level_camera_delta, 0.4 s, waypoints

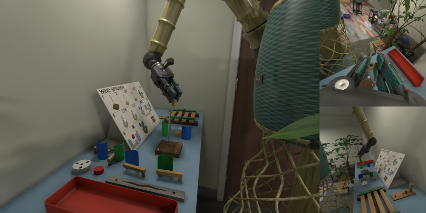R 55 98 597, 39 59 -71, -87 0 -49, 16. Base. Camera 344, 0 23 97, 100 0 0

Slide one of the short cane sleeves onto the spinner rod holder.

R485504517500500500484 B500500500
